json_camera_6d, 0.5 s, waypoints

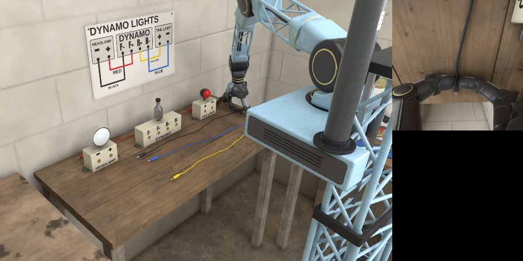R 215 -101 1875, 4 82 57, -67 -40 62, 3, tips 0 -16 156, 30 122 159, 0 11 158, -30 119 162. Base. Camera 1692, 3 -87 -50
{"arm": {"position": [0.215, -0.101, 1.875], "rotation": [-0.739, 0.412, -0.534, -0.673, -0.398, 0.624], "gripper": 0.003, "thumb": [0.000, -0.016, 0.156], "index": [0.030, 0.122, 0.159], "middle": [0.000, 0.011, 0.158], "ring": [-0.030, 0.119, 0.162]}, "base": [0.000, 0.000, 0.000]}

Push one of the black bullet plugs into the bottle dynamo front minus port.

{"arm": {"position": [0.196, -0.115, 1.797], "rotation": [-0.636, 0.463, -0.618, -0.771, -0.351, 0.531], "gripper": 0.000, "thumb": [0.000, -0.001, 0.146], "index": [0.030, 0.107, 0.170], "middle": [0.000, -0.016, 0.140], "ring": [-0.030, 0.104, 0.172]}, "base": [0.000, 0.000, 0.000]}
